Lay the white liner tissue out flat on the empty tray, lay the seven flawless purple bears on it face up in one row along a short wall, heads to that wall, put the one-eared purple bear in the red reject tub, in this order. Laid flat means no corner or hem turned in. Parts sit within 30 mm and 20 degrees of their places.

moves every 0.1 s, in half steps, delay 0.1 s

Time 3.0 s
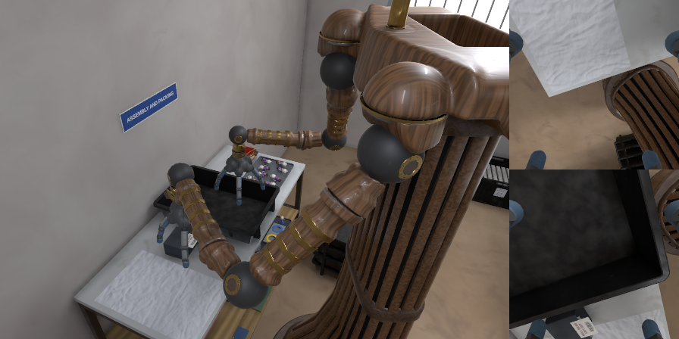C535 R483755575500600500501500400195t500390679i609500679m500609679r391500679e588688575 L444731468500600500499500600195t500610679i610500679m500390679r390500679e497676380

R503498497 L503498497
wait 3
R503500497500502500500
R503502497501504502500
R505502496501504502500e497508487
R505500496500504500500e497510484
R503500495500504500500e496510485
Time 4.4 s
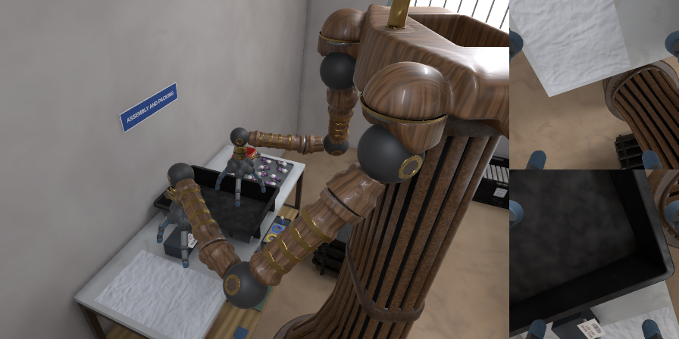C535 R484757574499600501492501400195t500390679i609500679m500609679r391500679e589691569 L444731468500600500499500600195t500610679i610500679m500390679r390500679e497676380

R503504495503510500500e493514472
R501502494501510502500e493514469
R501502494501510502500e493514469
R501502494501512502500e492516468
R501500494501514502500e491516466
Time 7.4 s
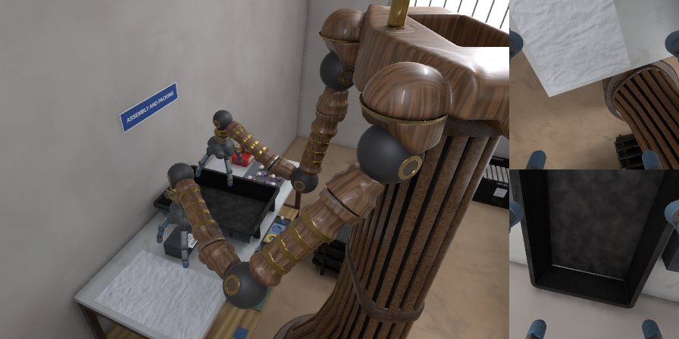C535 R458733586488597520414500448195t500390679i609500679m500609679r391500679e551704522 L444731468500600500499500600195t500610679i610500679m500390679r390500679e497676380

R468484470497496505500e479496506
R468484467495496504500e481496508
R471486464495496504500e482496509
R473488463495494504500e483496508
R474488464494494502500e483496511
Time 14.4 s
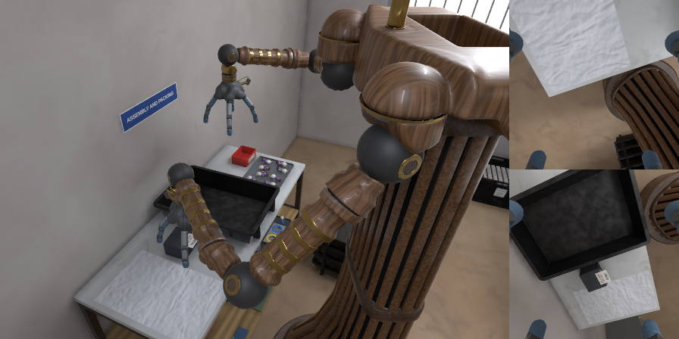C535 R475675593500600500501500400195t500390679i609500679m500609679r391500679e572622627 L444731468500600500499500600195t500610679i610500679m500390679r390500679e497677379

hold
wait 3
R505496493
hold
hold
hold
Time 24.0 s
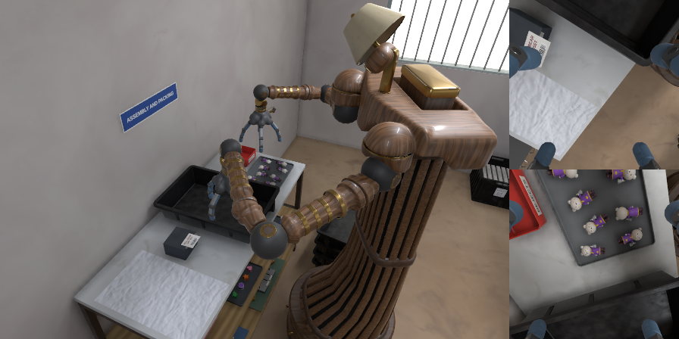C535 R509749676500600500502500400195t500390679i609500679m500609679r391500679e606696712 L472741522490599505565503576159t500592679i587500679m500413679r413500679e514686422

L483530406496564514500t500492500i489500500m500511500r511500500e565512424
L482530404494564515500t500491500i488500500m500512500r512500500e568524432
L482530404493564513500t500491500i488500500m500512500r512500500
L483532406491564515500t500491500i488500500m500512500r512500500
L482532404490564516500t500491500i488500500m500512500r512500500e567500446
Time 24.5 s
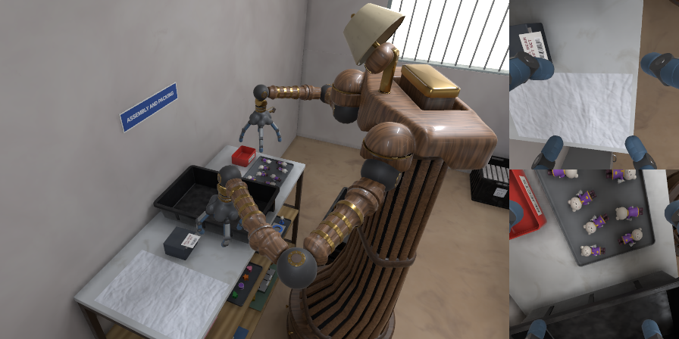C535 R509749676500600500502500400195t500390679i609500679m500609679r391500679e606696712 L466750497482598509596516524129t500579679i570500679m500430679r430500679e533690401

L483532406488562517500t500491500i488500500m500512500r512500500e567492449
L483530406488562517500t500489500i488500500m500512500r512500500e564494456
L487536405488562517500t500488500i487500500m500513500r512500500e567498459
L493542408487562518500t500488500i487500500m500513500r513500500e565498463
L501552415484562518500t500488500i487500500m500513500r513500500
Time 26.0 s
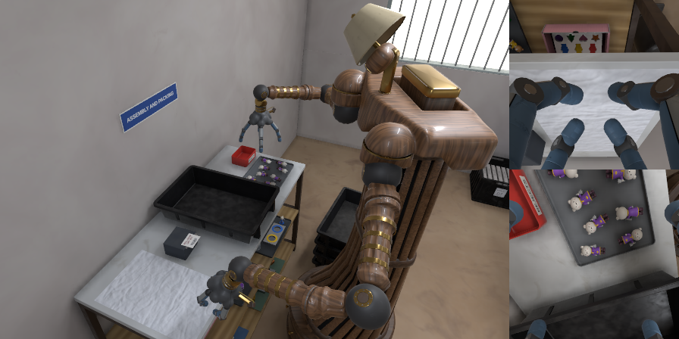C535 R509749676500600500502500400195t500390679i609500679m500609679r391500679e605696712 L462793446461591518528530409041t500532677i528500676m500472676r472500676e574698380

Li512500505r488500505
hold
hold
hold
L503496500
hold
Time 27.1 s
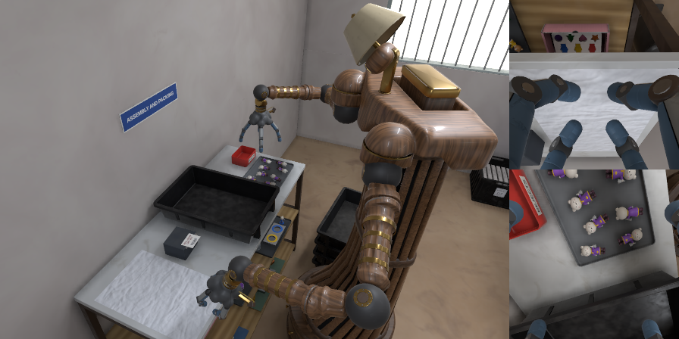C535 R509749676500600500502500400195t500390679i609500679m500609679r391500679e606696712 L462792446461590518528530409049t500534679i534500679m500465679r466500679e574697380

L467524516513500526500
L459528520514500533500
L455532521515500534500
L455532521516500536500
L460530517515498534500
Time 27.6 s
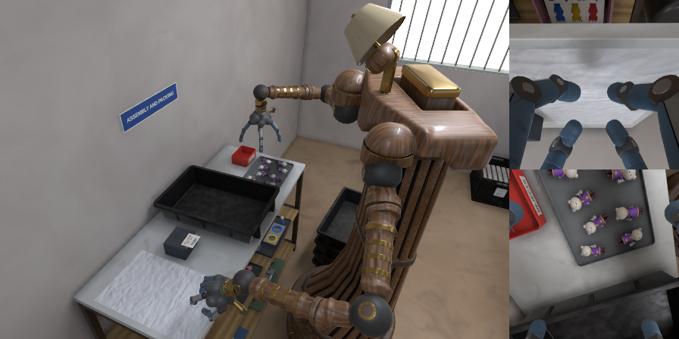C535 R509749676500600500502500400195t500390679i609500679m500609679r391500679e606696712 L451799452440575528518547414050t500534679i534500679m500465679r466500679e580714384

L469526515514498530500
L479522512509498521500
L488522507504500512500
L494524502
L500526497
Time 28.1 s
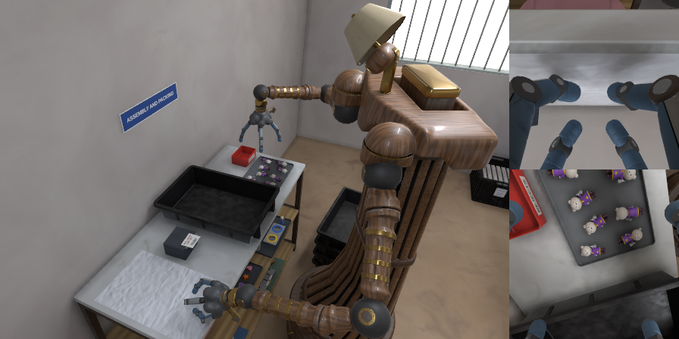C535 R509749676500600500502500400195t500390679i609500679m500609679r391500679e605696712 L443806455427559534508557418050t500534679i534500679m500465679r466500679e585730392

L513516494
L527508489t500502500
L533506486i503503501
L533506484t500504501i504504501
L533504484t500505501
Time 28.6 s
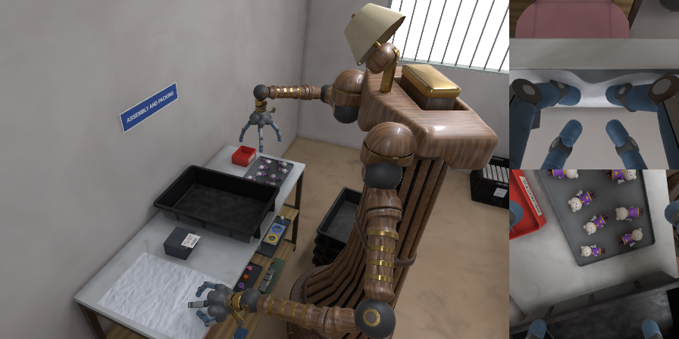C535 R509749677500600500502500400195t500390679i609500679m500609679r391500679e605696712 L448808454427559534508557419047t500532678i532497678m500465679r466500679e588730391

R502498499 L535504482t500505502i505505501
L533506484t500505502i506505501
L530506486t500505502i506505502
L519506492t500506502i507505502
Li507505502
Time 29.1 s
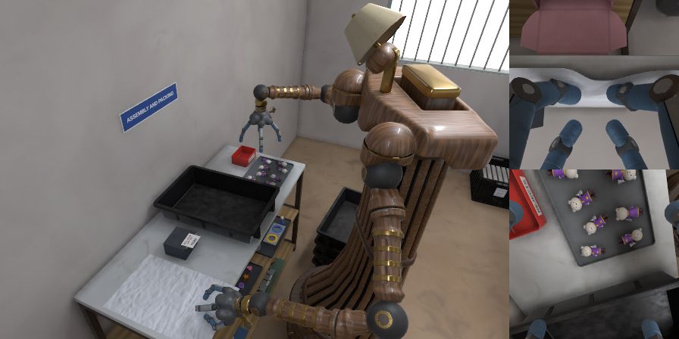C535 R509749677500600500502500400195t500390679i609500679m500609679r391500679e605696712 L455808450427559534508557419048t500533678i532498678m500465679r466500679e596728389

Li507506502
Lt500506502
Lt500506503i508506502
hold
L505494496t500506503i508506502
L508478494i508506502
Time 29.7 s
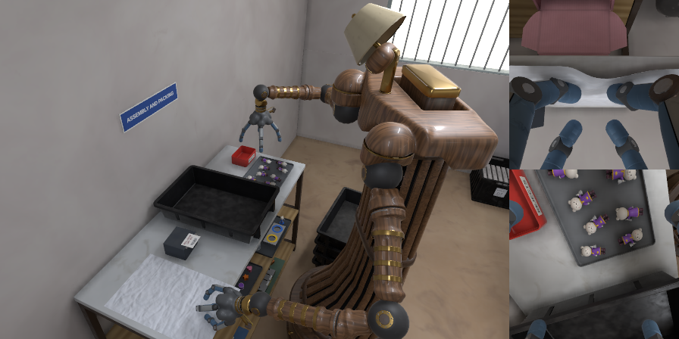C535 R509749677500600500502500400195t500390679i609500679m500609679r391500679e605696712 L455808450427559534509557419049t500534679i533500678m500465679r466500679e596728388

L527478486503500510500t500505501
L555490476509500521500t500498499i499498500
L576502467513500528500t500496498i496495499
L584508461514500530500t500495498i495495499
L567524469515500531500
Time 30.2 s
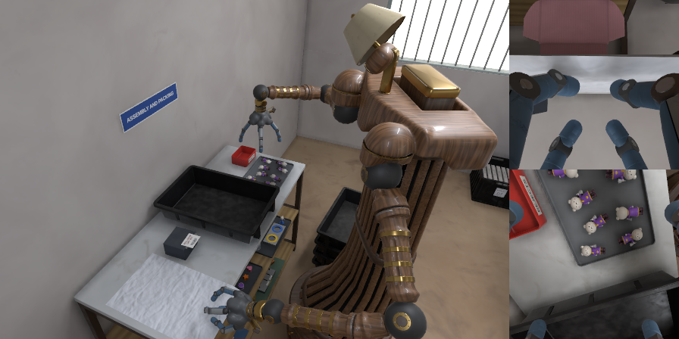C535 R509749676500600500502500400195t500390679i609500679m500609679r391500679e605696712 L465805445420548536502562422053t500538680i539503680m500465679r465500679e610727387

L541542480516500533500
L522554490515502531500
L518554493514502530500i499500500
L515544496510500525500
L513532497508498519500
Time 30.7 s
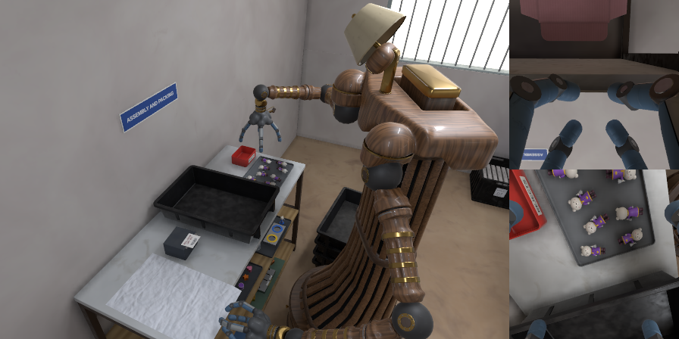C535 R509749676500600500502500400195t500390679i609500679m500609679r391500679e605696712 L476814440411517541482570431050t500535679i535500679m500465679r465500679e614733391

L509516498506500511500
hold
hold
L489498506502500506500
L478494510503500510500e472516513
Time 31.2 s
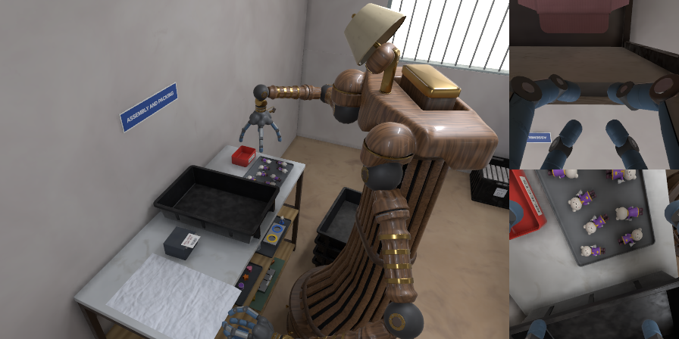C535 R509749676500600500502500400195t500390679i609500679m500609679r391500679e605696712 L477818440410507542475571434050t500535679i535500679m500465679r466500679e612738396

L473494514505500509500
L471494515502500506500
L474496513
L478496510
L488498504500500500500
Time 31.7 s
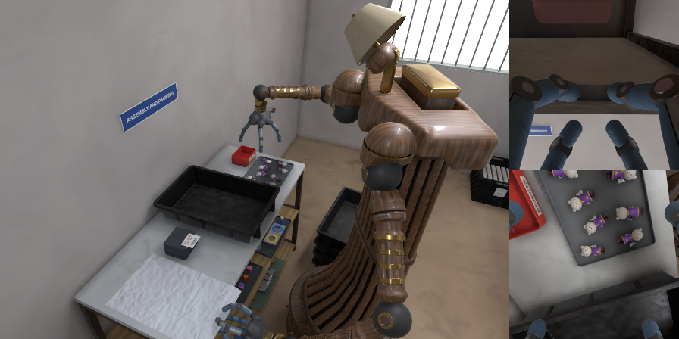C535 R509749676500600500502500400195t500390679i609500679m500609679r391500679e605696712 L470817444409500542470571436050t500535679i535500679m500465679r466500679e605742399

L497500503
hold
Lt500498500i496500500m500503500r503500500
Lt500492500i491500500m500508500r509500500
Lt500489500i487500500m500512500r512500500
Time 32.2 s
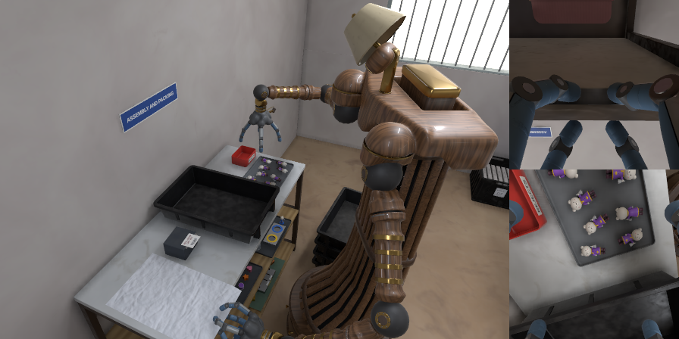C535 R509749676500600500502500400195t500390679i609500679m500609679r391500679e605696712 L468817444409501542470571436048t500534679i533500679m500466679r467500679e604743399

Lt500488500i487500500m500512500r513500500
Lt500488500i488500499m500513499r512500499
Lt500498499i495500498m500504498r505500498
Lt500495497i490500495m500509495r509500495
Lt500497500i497500500m500503500r503500500
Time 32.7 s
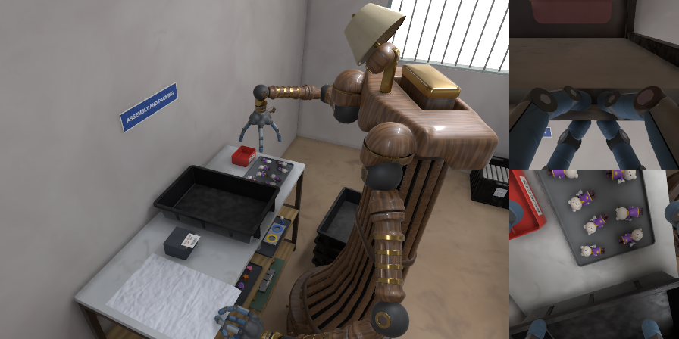C535 R509749676500600500502500400195t500390679i609500679m500609679r391500679e605696712 L468817444409501542470571436019t500520678i518500678m500481678r482500678e604743399

Lt500497500i498500499m500502500r502500500
Lt500496499i496500498m500504499r504500499
Lt500500501i501500501m500499501r500500501
Lt500500501i500500501m500500501r500500501
Lt500498499i497500499m500503499r503500498
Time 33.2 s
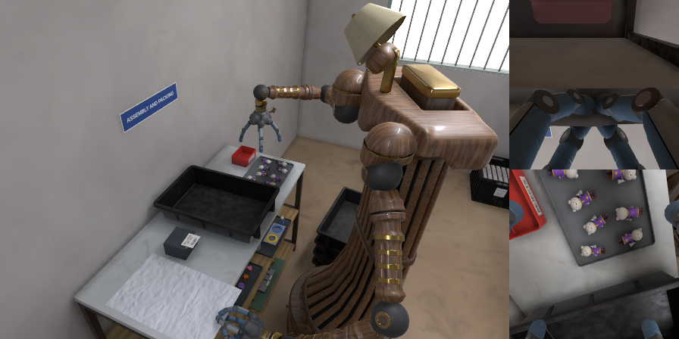C535 R509749676500600500502500400195t500390679i609500679m500609679r391500679e605696712 L468817444409501542470571436011t500515678i514500677m500485677r486500677e604743399

Lt500500501i501500501m500500501r499500501
Rt500503500i498500500m500497500r502500500 L502496499t500499500i499500500m500501500r502500500
Rt500508500i492500500m500492500r508500500 L499484498497500493500t500497499i496500498m500504498r505500498
Rt500512500i488500500m500488500r512500500 L496470501493500482500t500501500i502500501m500499501r498500501
Rt500510500i489500500m500489500r511500500 L494454502489500473500
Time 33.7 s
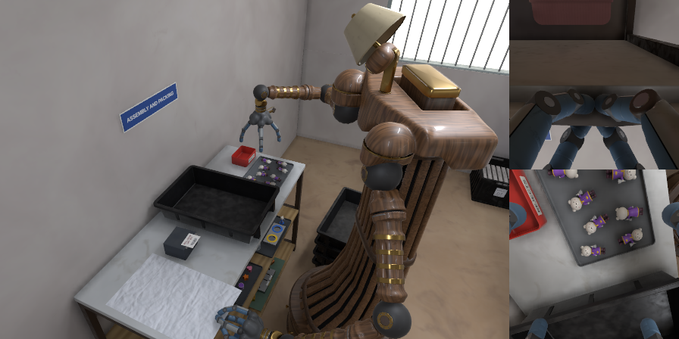C535 R509749676500600500502500400188t500396679i604500679m500604679r396500679e605696712 L468815444410505542473571434009t500514678i513500677m500486677r488500677e605741398

Rt500508500i489500500m500489500r511500500 L493444503485500469500t500502501i504500502
Rt500505500i489500500m500489500r511500500 L491440505484500467500i502500501
Rt500505500i489500500m500489500r511500500 L491440505484502467500
Rt500506500i489500500m500489500r511500500 L489442506485502466500
Rt500507500i489500500m500489500r511500500 L489442506484500464500t500499500
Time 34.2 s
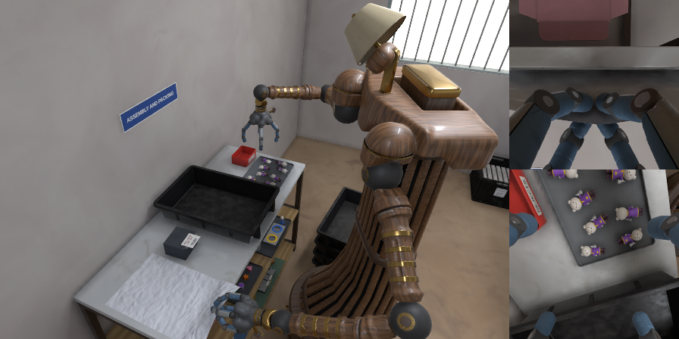C535 R509749676500600500502500400159t500408679i587500679m500586679r413500679e605696712 L465801446416537539494566425012t500516679i516500679m500484679r484500679e611727388

Rt500508500i489500500m500489500r511500500 L486436508484500464500
Rt500509500i489500500m500489500r511500500 L482430509485500466500e443444471
Rt500509500i489500500m500489500r511500500 L475418510484500467500e417422467
Rt500509500i489500500m500488500r511500500 L469408512482502465500e393398466
Rt500509500i488500500m500488500r512500500 L466400515484502464500e376380474
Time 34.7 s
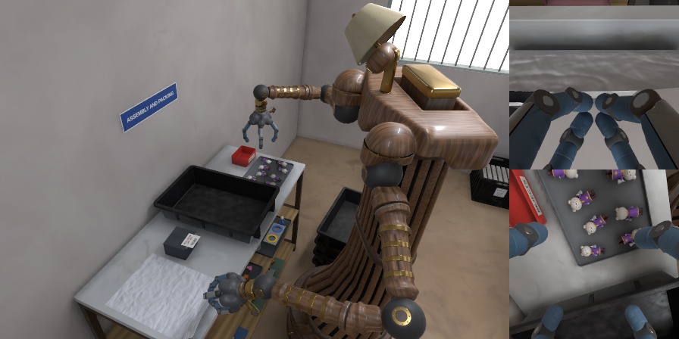C535 R509749676500600500502500400130t500421679i571500679m500570679r429500679e605696712 L460783448433567531513552416012t500515679i516500679m500484679r484500679e600713380

Rt500509500i488500500m500488500r512500500 L465396518485500466500e371364486
Rt500510500i488500500m500488500r512500500 L465392518486500470500
Rt500512500i487500500m500487500r513500500 L467390516488500476500
Rt500512500i487500500m500487500r513500500 L470388514490500478500
Rt500512500i487500500m500487500r513500500e494500499 L473388511491500479500e423396526
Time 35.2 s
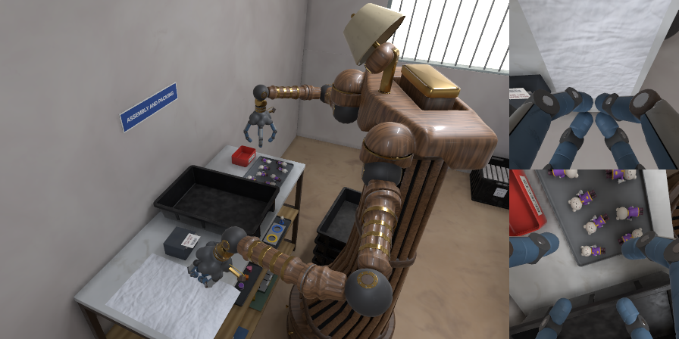C535 R509749676500600500502500400096t500437679i553500679m500552679r447500679e605696712 L452755452455587521526535410012t500515679i516500679m500484679r484500679e570679377

Rt500513500i487500500m500487500r513500500 L473388511492500481500e431402530
Rt500513500i494500500m500494500r506500500 L475388510492500483500e440412533
Rt500513499i494500499m500495499r506500499 L482388507494500487500e457422530
Rt500506499 L490388503495500491500e473432524
Ri492500498m500492498r508500498 L496388501e485438520
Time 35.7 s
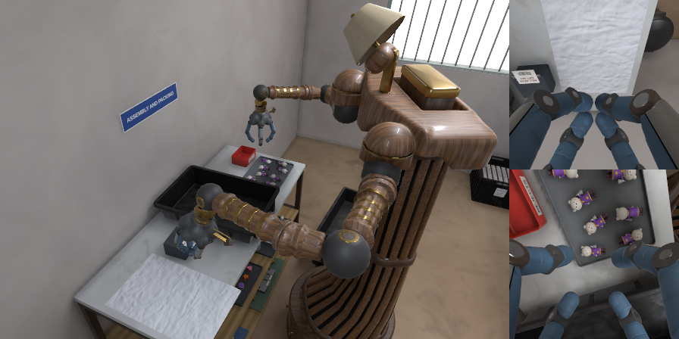C535 R509750677500600500502500400064t500456679i540500679m500540679r460500679e606696712 L446725455469594514530524408012t500515679i516500679m500484679r484500679e555654384

Rt500502500i499500500m500499500r501500500 L499388498500500497500e493444516
Rt500504500 L500388497500500497500e497446515
L502388499e492450519
Rt500499500i499500500m500499500r501500500 L503388503499502498500e494448521
Rt500502499i494500498m500494498r506500498 L509392511499500498500e495446522
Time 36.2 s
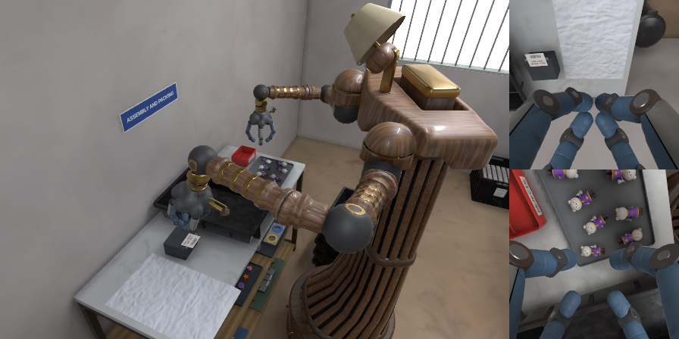C535 R509749676500600500502500400057t500461678i537500679m500537679r463500679e606696712 L446694455471595514531523408012t500515679i516500679m500484679r484500679e554637389

Rt500501500i501500500m500501500r499500500 L526410536499496498500e491468518
Ri498500499m500498499r502500499 L545434559500494497500e486488514
Rt500504499i495500498m500495498r505500498 L557462577502492499500e486492511
Rt500507497i490500496m500490496r510500496 L563480588500492500500e478506510
L566490591500492500500e473504514
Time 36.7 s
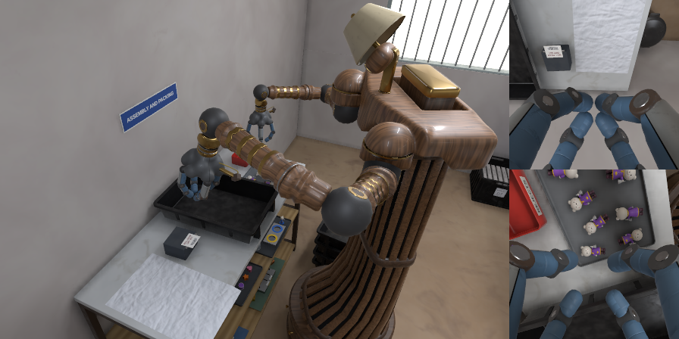C535 R509749677500600500502500400050t500463678i533500677m500533677r467500677e606696712 L456675469472595512536522409012t500515679i516500679m500484679r484500679e553628392

Rt500498502i507500503m500507503r493500503 L566492591500490500500e474490521
L566492591502490499500e462502526
L568490591502492499500e457502530
L567490590502492499500e449504536
L564490589502492499500e443502544
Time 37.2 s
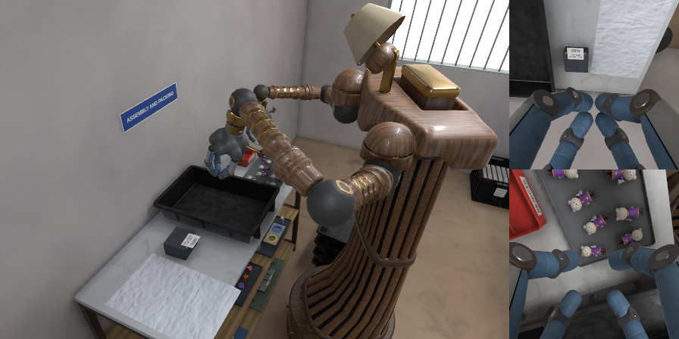C535 R509749677500600500502500400055t500463679i537500679m500537679r463500679e606696712 L473673495470595509543522413012t500515679i516500679m500484679r484500679e545628398

L564492589502492499500
L567492590502492499500e445486560
L567490590502492499500e437496566
L567490590502492499500e445480572
L566490588500492497500e444478584
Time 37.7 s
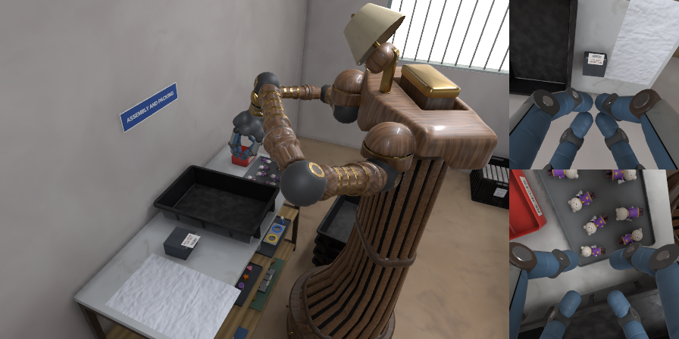C535 R509749677500600500502500400055t500462679i537500679m500537679r463500679e606696712 L491670520470595507551522417012t500515679i516500679m500484679r484500679e531625412

L566490588502492499500e440488592
L563490588502492499500e450480591
L561490582502492499500e456480595
L550492565500494500500e456500582
L535494544500496500500e468506562
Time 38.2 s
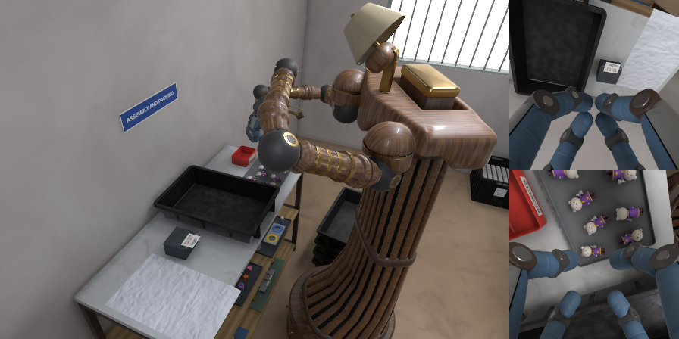C535 R509749677500600500502500400055t500462679i537500679m500537679r463500679e605695712 L507668544470595504557521421012t500515679i516500679m500484679r484500679e518618436

L519496521e486502527
hold
hold
hold
hold
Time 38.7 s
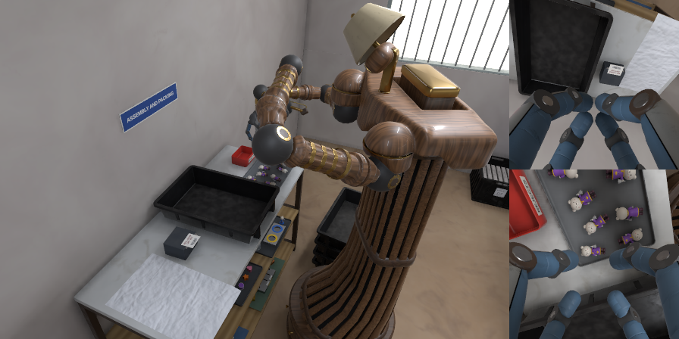C535 R509749676500600500502500400055t500462679i537500679m500537679r463500679e605696712 L511668548470595503559521422012t500515679i516500679m500484679r484500679e514618444

hold
R503500500 L504500499
R503498500
hold
hold
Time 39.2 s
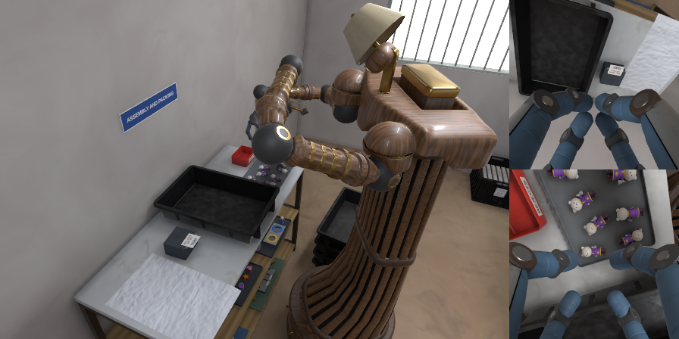C535 R509750677500600500502500400055t500462679i537500679m500537679r463500679e606696712 L511668548470595503558521422012t500515679i516500679m500484679r484500679e514618445

R502498499
hold
L494504487501502502500t500506500i505500500m500495500r495500500
L482514468501504502500t500511500i511500500m500489500r489500500
L468526444500506500500t500516500i516500500m500484500r484500500
L456536423500508500500t500514500i515500500m500485500r485500500
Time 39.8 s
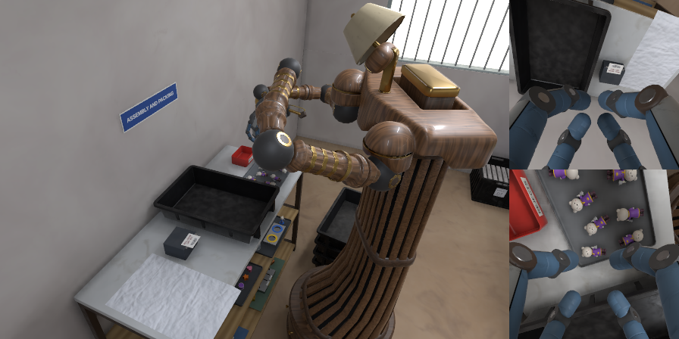C535 R509750677500600500502500400055t500462679i537500679m500537679r463500679e606696712 L508670544469595504557522421025t500523679i522500678m500478678r478500678e514620441

L448540413501510502500e521568411
L445540413501510502500e528568411
L447542415500510503500e532568418
L447542415500510503500t500501500e537568421
L447542415498510501500e539568427
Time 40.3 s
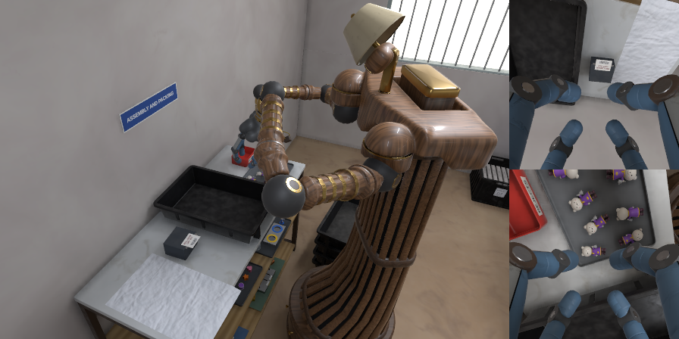C535 R509749677500600500502500400055t500462679i537500679m500537679r463500679e606696712 L492681521469595508548523416049t500534679i534500679m500466679r466500679e520638417

L445540413498510501500e543566432
L445540413500510503500e545564441
L445542413500510503500e547562444
L447546415500510503500e545560454
L449548415500510503500e544560459
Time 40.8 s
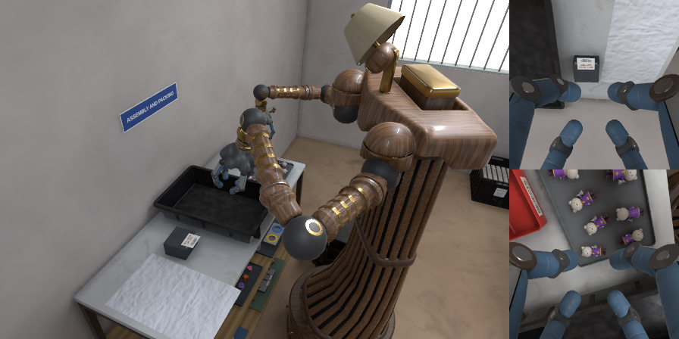C535 R509750677500600500502500400055t500462679i537500679m500537679r463500679e606696712 L477693498470595512539524411049t500535679i534500679m500466679r466500679e533657399

L456556417500510503500e545558464
Re492502499 L463564419500510503500e546558465
L471572423501508507500e555570466
L481580428506504513500e571584463
L491590435508502519500e586598464
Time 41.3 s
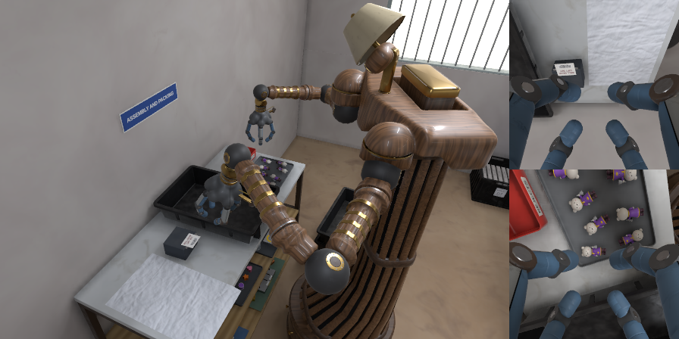C535 R509750677500600500502500400055t500462679i537500679m500537679r463500679e606696712 L465711477467593516530526408049t500535679i534500679m500466679r466500679e547674388

L502594442509500524500e600610471
L508598450509498524500e607616480
L515600455510498522500e612612492
R502500499 L519604459510500522500e617614505
L518602462509500521500e618608515
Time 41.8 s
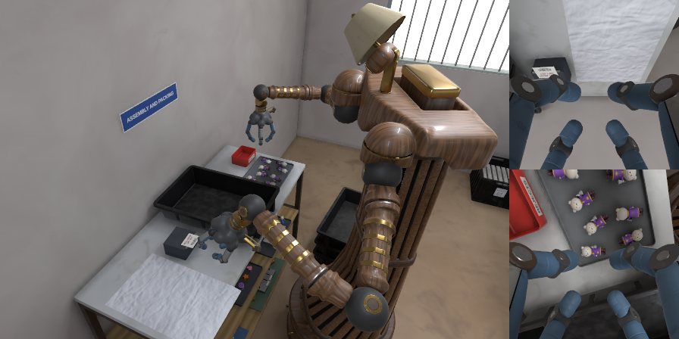C535 R509749677500600500502500400055t500462679i537500679m500537679r463500679e606696712 L465737463450583524523539411049t500535679i534500679m500466679r466500679e574703381

L518602462509498521500e617600527
L520604461509498521500
L520604461509500521500
L519602459511500520500
L519604459511500520500e588530527
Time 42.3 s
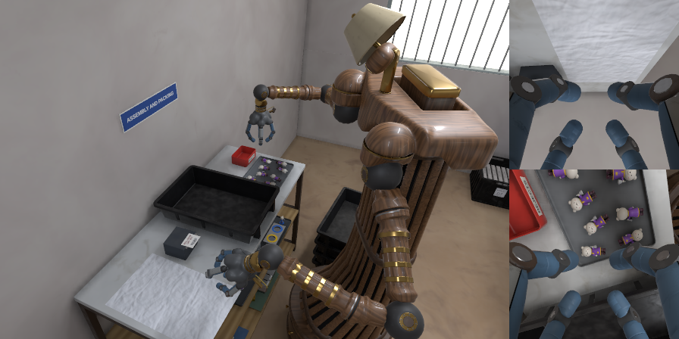C535 R509749677500600500502500400055t500462679i537500679m500537679r463500679e606696712 L469765453435569531514551415049t500535679i534500679m500466679r466500679e607729389

L517604461509500521500e565480494
L518598462509498521500e542460479
L520586468512500521500e529468485
L521576475512500521500e508464478
L519558482509500521500e476440460
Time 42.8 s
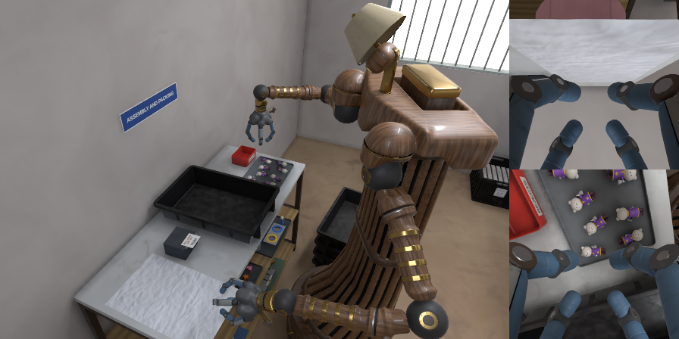C535 R509749677500600500502500400055t500462679i537500679m500537679r463500679e606696712 L473791444422551537502561421050t500535679i534500679m500466679r466500679e624728390

L517544486508500519500e442420447
L514536486508498519500e429430457
L513542487510498522500e437472482
L512558493514500530500e452528511
L510574497516502533500
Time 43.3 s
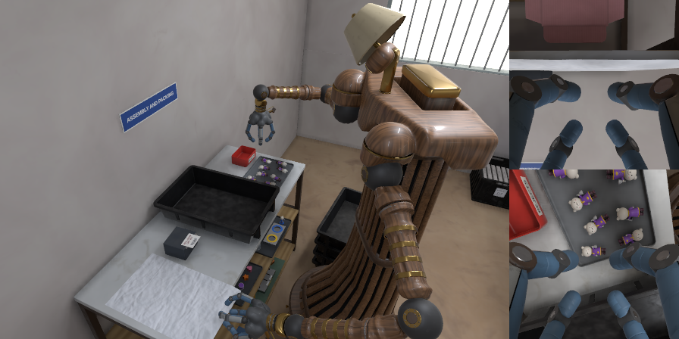C535 R509750677500600500502500400055t500462679i537500679m500537679r463500679e605696712 L476804440414531540490567426050t500535679i534500679m500466679r466500679e611713380

L504582502516500533500
L491564508514500530500
L473528517510500522500
L461502519507498515500
L462494520
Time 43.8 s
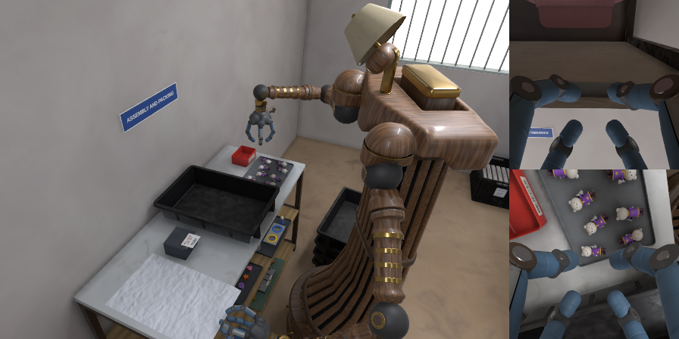C535 R509749677500600500502500400055t500462679i537500679m500537679r463500679e605696712 L473817442410502543470571436050t500535679i534500679m500466679r466500679e598733392

L474496513
L490496503
hold
hold
Lt500494500i495500500m500505500r505500500
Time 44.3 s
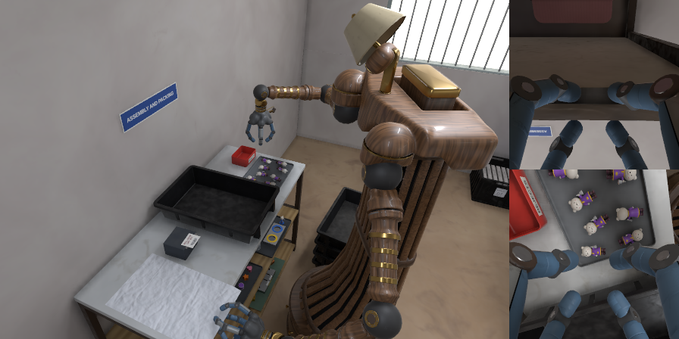C535 R509749677500600500502500400055t500462679i537500679m500537679r463500679e606696712 L468817445410500543470571436050t500535679i534500679m500466679r466500679e595736395

Lt500489500i489500500m500510500r511500500
Lt500488500i489500500m500511500r511500500
Lt500488500i488500500m500512500r512500500
Lt500488500i488500500m500512500r512500500
Lt500498499i498500499m500502499r502500499
